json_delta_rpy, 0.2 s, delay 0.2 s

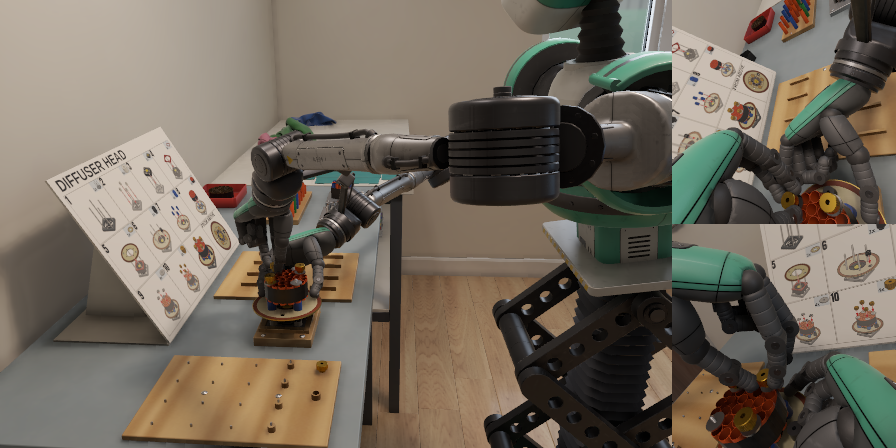R 526 91 879, 2 86 -50, 100 -2 1, 47, tips 17 5 125, 15 89 125, 6 44 74, -10 40 66, -21 39 59. L 544 96 929, 0 1 -100, -48 88 1, 7, tips 16 -35 124, 24 -57 125, 7 -58 125, -10 -42 56, -22 -42 51. Base. Camera 375 927 1296, 8 -94 -34, -100 -8 -2

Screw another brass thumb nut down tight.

{"right": {"grip": 0.50}, "left": {"position": {"x": 0.1, "y": -1.0, "z": -1.2}, "rotation": {"roll": -0.2, "pitch": -0.1, "yaw": -24.6}, "grip": 0.00}}
